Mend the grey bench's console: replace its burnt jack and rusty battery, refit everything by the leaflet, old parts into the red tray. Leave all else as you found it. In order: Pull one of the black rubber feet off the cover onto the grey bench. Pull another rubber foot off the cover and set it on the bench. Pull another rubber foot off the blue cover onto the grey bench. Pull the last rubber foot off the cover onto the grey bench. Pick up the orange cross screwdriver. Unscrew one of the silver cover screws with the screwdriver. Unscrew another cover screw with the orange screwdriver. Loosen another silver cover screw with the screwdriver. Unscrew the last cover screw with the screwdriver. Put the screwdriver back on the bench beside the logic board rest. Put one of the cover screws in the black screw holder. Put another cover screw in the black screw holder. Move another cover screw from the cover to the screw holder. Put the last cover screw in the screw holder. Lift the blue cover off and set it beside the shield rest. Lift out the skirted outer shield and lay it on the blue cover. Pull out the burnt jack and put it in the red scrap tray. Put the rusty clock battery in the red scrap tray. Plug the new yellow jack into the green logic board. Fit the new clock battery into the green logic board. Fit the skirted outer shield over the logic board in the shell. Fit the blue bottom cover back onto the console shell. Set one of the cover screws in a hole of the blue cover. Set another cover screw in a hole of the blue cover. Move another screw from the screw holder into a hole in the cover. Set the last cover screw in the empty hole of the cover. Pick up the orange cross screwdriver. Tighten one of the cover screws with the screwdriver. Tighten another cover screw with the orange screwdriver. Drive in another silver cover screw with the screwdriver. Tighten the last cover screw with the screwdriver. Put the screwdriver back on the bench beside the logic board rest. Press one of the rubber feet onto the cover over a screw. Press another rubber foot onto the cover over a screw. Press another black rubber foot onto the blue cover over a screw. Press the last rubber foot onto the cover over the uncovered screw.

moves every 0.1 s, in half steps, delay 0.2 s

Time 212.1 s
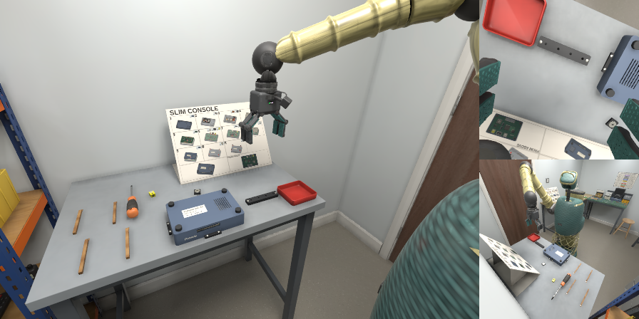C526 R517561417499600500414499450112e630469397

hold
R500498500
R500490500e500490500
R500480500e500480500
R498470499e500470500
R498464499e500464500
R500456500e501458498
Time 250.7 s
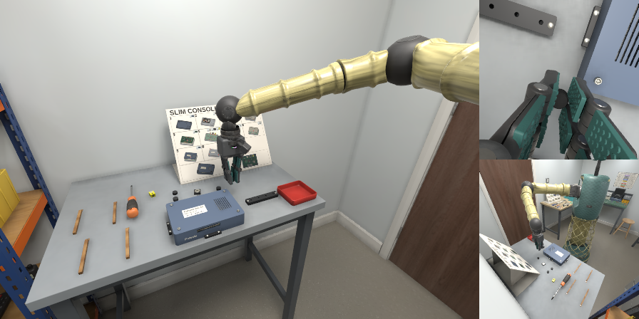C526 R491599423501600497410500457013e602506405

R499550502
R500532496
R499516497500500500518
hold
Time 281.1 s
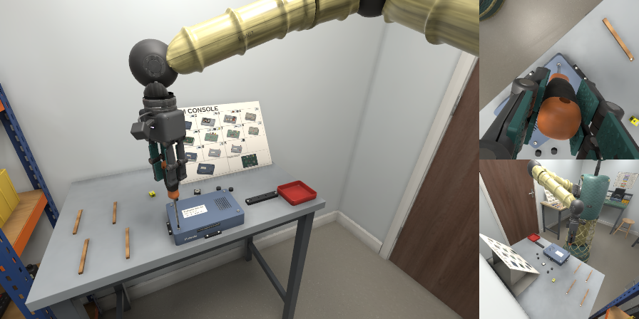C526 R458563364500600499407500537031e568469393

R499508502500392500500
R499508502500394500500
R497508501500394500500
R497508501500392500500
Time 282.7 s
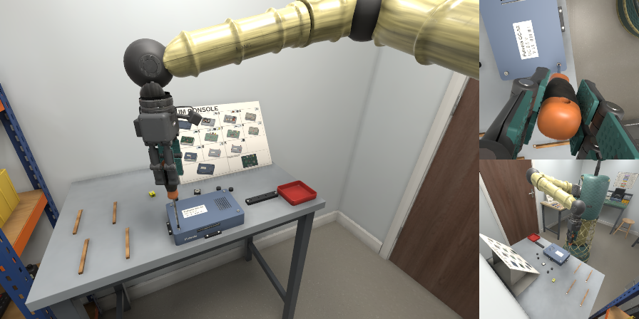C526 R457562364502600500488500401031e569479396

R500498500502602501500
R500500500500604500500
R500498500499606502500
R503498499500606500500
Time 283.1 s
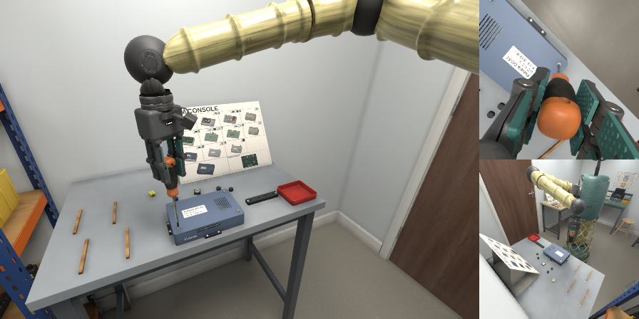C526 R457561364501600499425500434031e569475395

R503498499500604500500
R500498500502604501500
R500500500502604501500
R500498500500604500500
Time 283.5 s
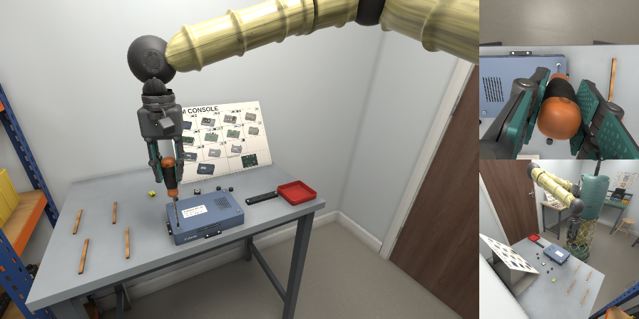C526 R458561364500600498400500506031e569470394

R501498498500604500500
R501498498500606500500
R501500498502604501500
R501498498502604501500
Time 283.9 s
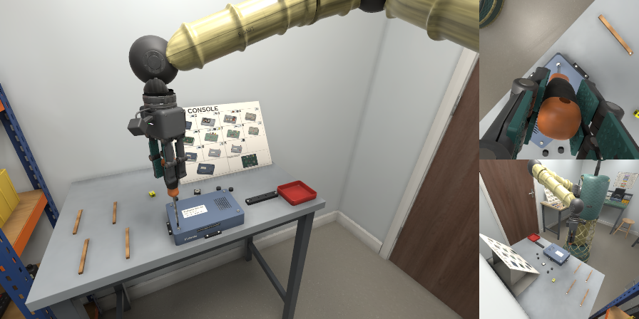C526 R458561364499600499434500575031e569464391

R501498498500604500500
R501498498500604500500
R501500498500604500500
R499498497500606500500
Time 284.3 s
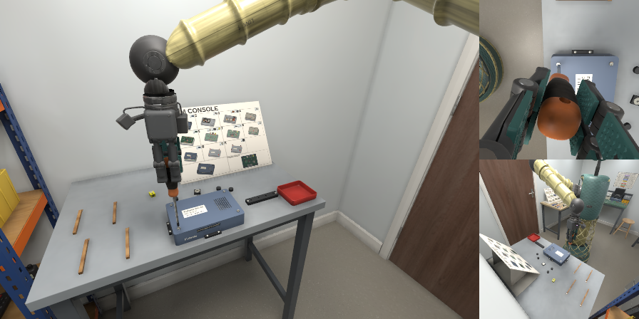C526 R458561364498600500505500600031e567457387

R499498497502606501500
R498498499503608499500
R501498498501608498500
R500500500500610500500
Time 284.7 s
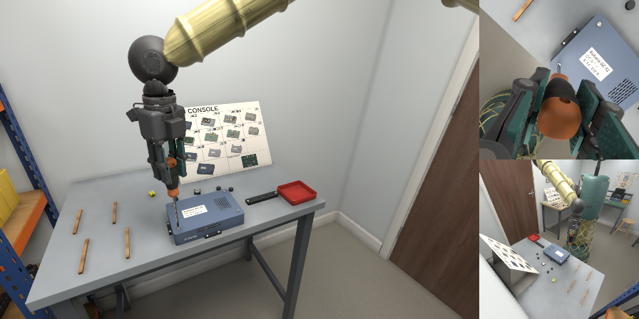C526 R458561364499600502575500566031e563448381

R500502500502610501500
R498510499502612501500
R498512499502592501500
R500510500501510498500
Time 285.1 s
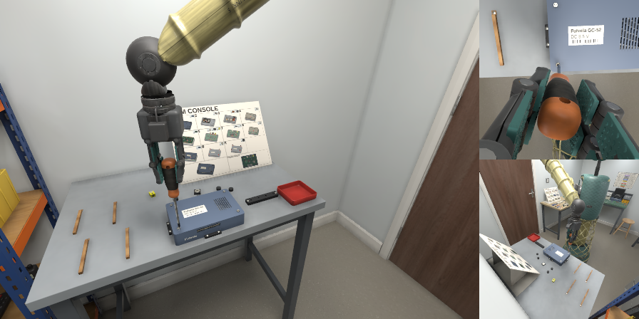C526 R458562364500600502600500490031e558439372

R501508498501428498500
R504508502498392499500
R504508502498388499500
R502508501498388499500
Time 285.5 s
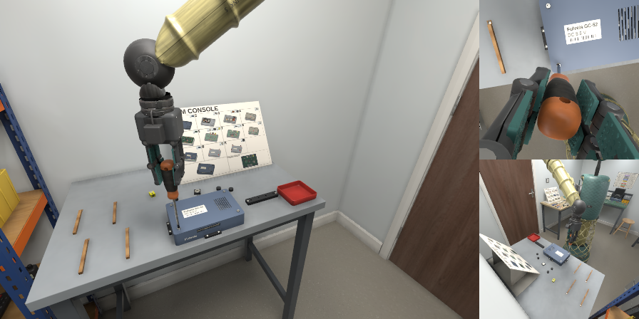C526 R458563363500600502598500518031e559443376

R502508501499388497500
R502508501498388499500
R502508501498388499500
R501508503498390499500
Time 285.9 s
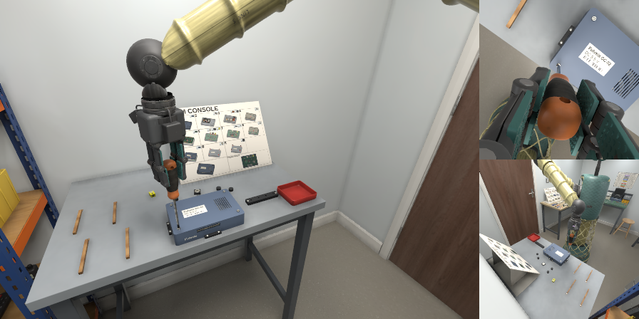C526 R458563363498600502554499584031e564452383

R501508503499390497500
R501508503499392497500
R501508503499392497500
R501508503498394499500
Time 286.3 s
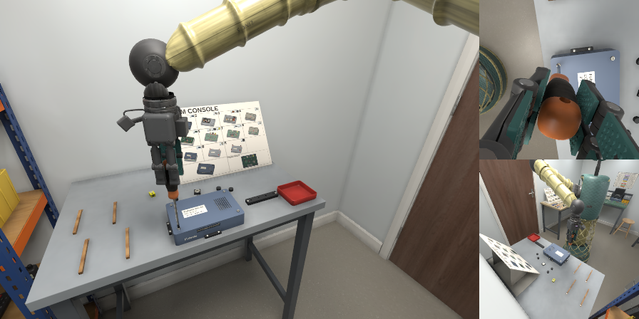C526 R458563364498600500478499598031e567460389

R500508500501394498500
R500508500501392498500
R499508502500392500500
R501508503498394499500
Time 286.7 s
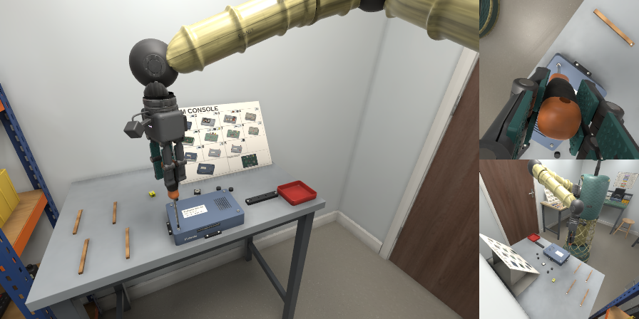C526 R458563364499600499416500554031e568467392

R499508502500394500500
R499508502500394500500
R499508502500392500500
R499508502500394500500
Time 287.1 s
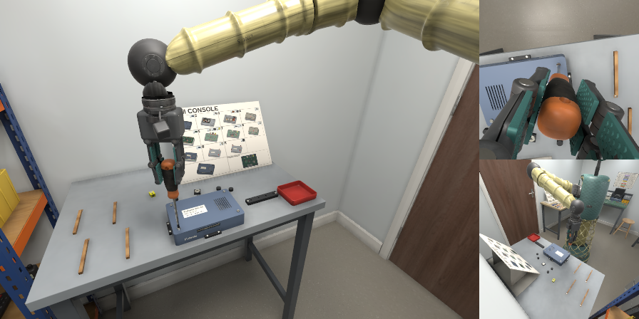C526 R458563364500600499402500480031e569472394

R499508502500394500500
R497508501500392500500
R498508499500392500500
R500508500499394502500
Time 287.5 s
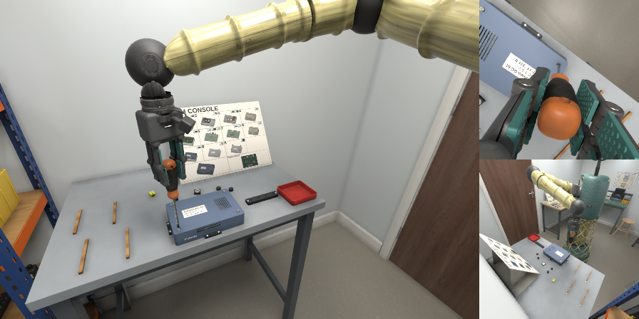C526 R457563364502600499445500417031e568477396

R500508500499406502500
R499508502499444502500
hold
hold
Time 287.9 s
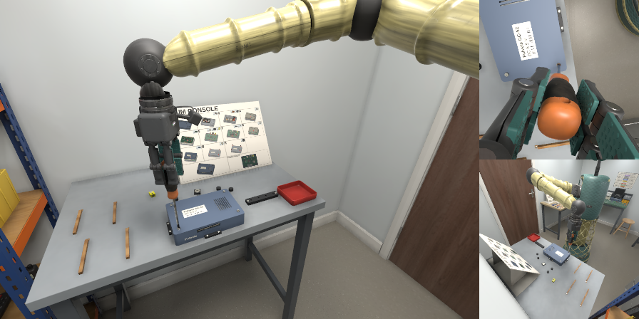C526 R458562364502600501503500400031e568479397

hold
R500498500499520502500
R500490500500544500500
R499488502500572500500e503494499
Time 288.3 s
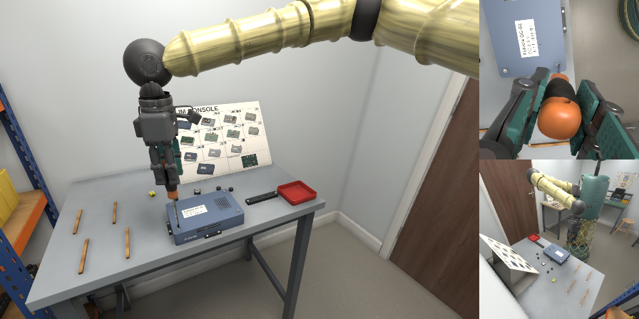C526 R458562364502600500498500400031e569479396

R500492500500592500500e504488497
R500498500500602500500e503480495
R500498500500604500500
R500498500502606501500
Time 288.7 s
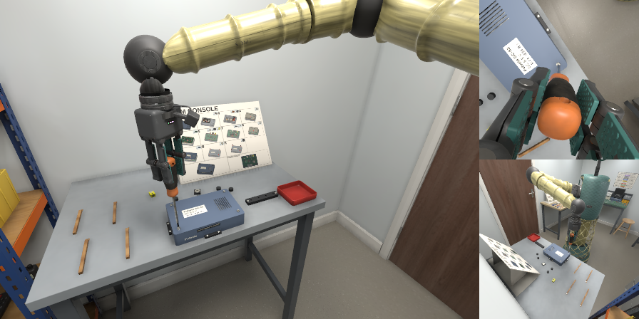C526 R458561364502600499439500420031e569476396

R502500501502604501500
R500498500500604500500
R502498501500606500500
R500498500502606501500
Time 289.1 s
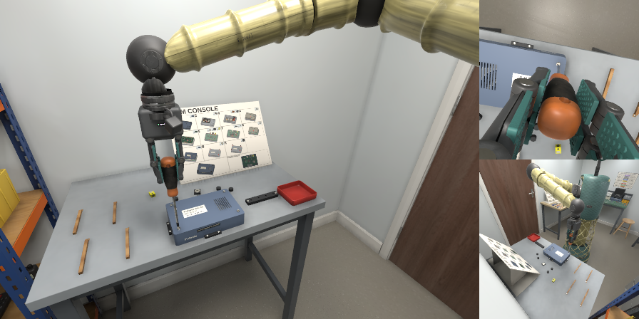C526 R458561364500600498401500486031e569471394

R501498498502604501500
R501498498500604500500
R501498498500604500500
R501500498500604500500
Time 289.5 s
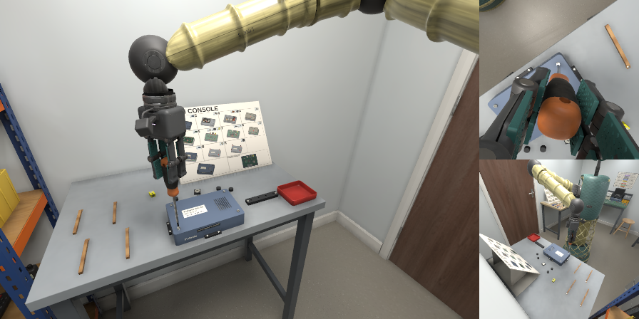C526 R458561364499600499415500552031e569466392

R501498498502604501500
R501498498502604501500
R501498498500604500500
R501500498500604500500
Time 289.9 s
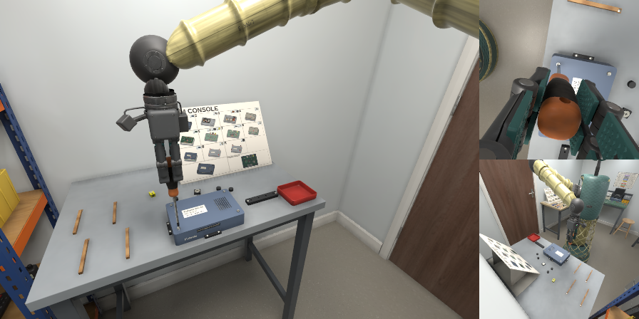C526 R458561364498600500486499599031e567458387

R501500498502606501500
R499498497502606501500
R499496497500608500500
R498498499500608500500
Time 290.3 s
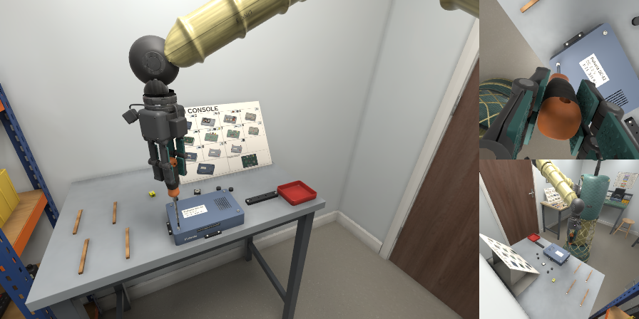C526 R458561364498600502560500580031e564449382

R498500499500608500500
R498502499502610501500
R501510498503612499500
R501514498501592498500
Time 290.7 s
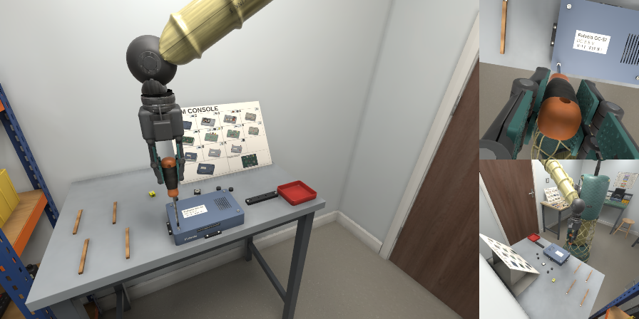C526 R458562364500600502599500511031e559440374

R500510500501510498500
R502508501501428498500
R504508502498390499500
R503508504496384498500
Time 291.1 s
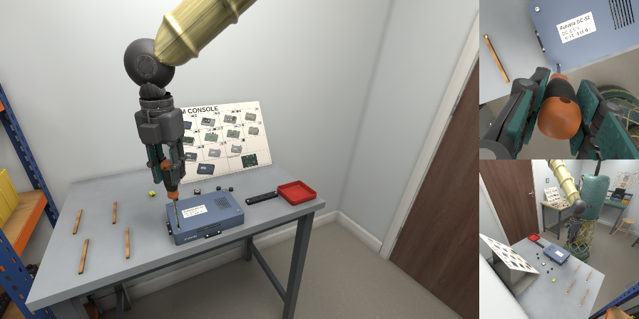C526 R458563363500600503600500498031e557439372

R502508501498384499500
R500508500499386497500
R502508501499386497500
R502508501498388499500
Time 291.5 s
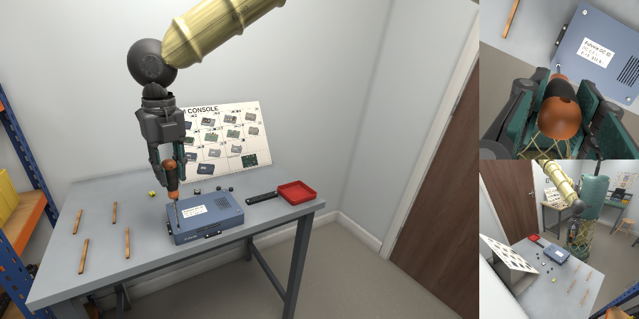C526 R458563363499600502576499565031e562447379

R504508502498390499500
R501508503499392497500
R501508503499394497500
R499508502499394497500
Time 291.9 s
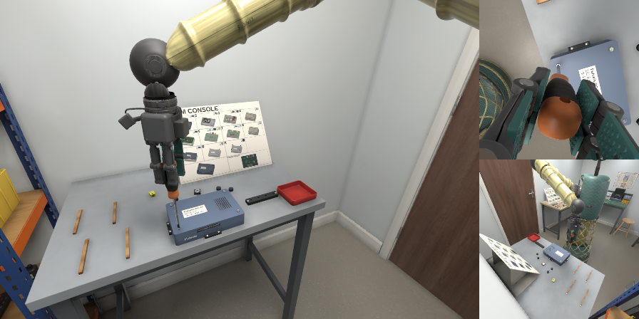C526 R458562364498600501495499600031e567458388

R501508503499392497500
R501508503499392497500
R499508502500392500500
R499508502500394500500
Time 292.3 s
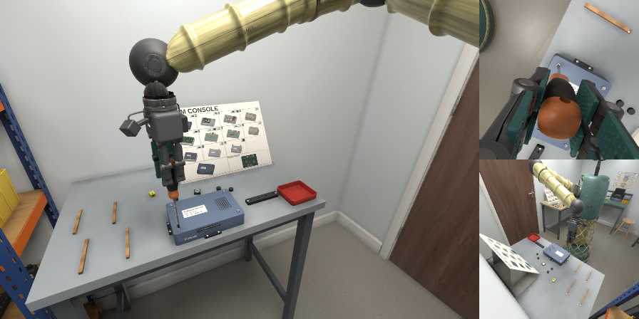C526 R458562364499600499427500568031e568465391

R499508502500394500500
R499508502500394500500
R499508502500392500500
R499508502500392500500
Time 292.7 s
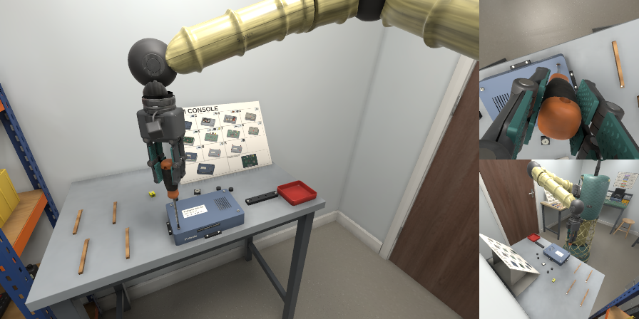C526 R458562364500600499400500497031e569471394

R499508502500394500500
R499508502500394500500
R499508502500392500500
R500508500500394500500
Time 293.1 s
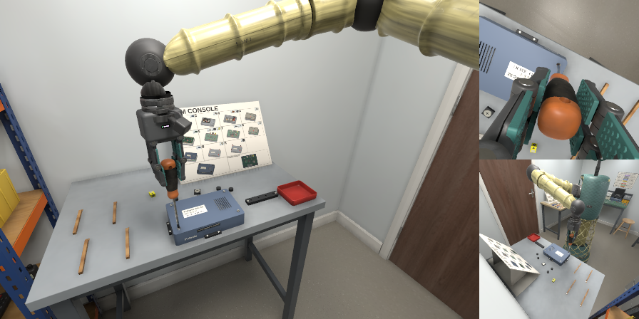C526 R457562364502600499431500428031e568475395

R500508500499394502500
R500508500499408502500
R499508502499448502500
hold
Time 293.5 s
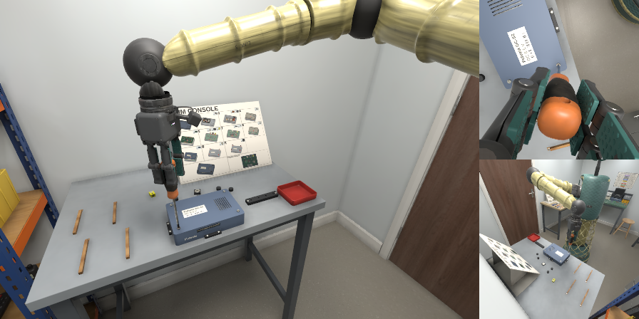C526 R458562364502600500497500400031e568479396

hold
R498498499500520500500
R497490501500544500500
R499488502500572500500
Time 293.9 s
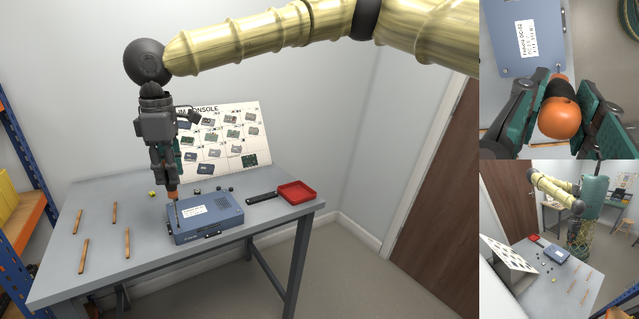C526 R457562364502600500498500400031e568479396

R502492501500592500500e505490498
R503498499500602500500
R500500500500604500500
R499498502502604501500
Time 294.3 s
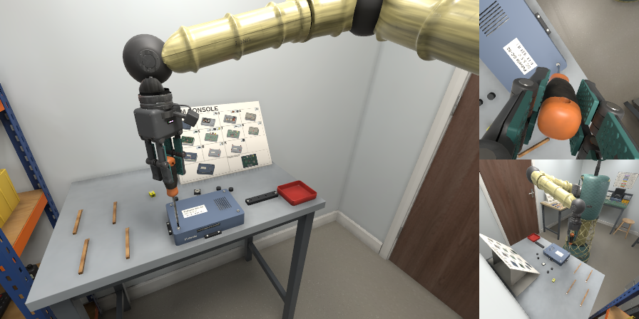C526 R458561364502600498439500421031e569476396

R500498500502606501500
R501498498502606501500
R503498499500604500500
R500498500500604500500
